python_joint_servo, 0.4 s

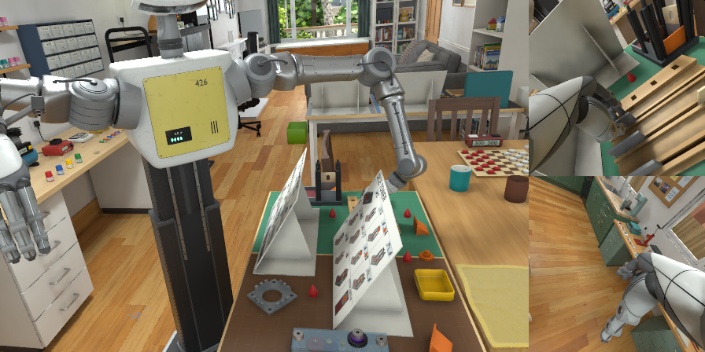R joints 65 110 -58 117 -85 55 -154, 496 -401 490, 0 0 -100, 100 8 0, 104, tips 9 -10 133, 25 112 135, 6 113 135, -11 113 131. L joints 43 86 -101 91 135 -60 -149, 245 565 52, -5 -7 -100, 65 75 -9, 13, tips 16 -36 134, 26 -65 135, 7 -65 135, -11 -43 71. Torso joints 862. Base. Camera 1116 -334 769, -80 44 -40, 51 86 -8
right.servo_j([1.140, 1.922, -1.007, 2.044, -1.485, 0.957, -2.689])
right.gripper.move(0.104)
right.move_thumb(0.009, -0.010, 0.133)
right.move_index(0.025, 0.112, 0.135)
right.move_middle(0.006, 0.113, 0.135)
right.move_ring(-0.011, 0.113, 0.131)
left.servo_j([0.756, 1.496, -1.768, 1.589, 2.349, -1.043, -2.608])
left.gripper.move(0.013)
left.move_thumb(0.016, -0.036, 0.134)
left.move_index(0.026, -0.065, 0.135)
left.move_middle(0.007, -0.065, 0.135)
left.move_ring(-0.011, -0.043, 0.071)
torso.move(0.862)
base.move(0.000, 0.000, 0.000)

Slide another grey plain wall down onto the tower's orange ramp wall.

right.move_middle(0.007, 0.113, 0.135)
left.servo_j([0.755, 1.496, -1.768, 1.590, 2.347, -1.039, -2.607])
left.gripper.move(0.005)
left.move_thumb(0.017, -0.040, 0.134)
left.move_index(0.026, -0.060, 0.135)
left.move_middle(0.007, -0.061, 0.135)
left.move_ring(-0.011, -0.044, 0.071)
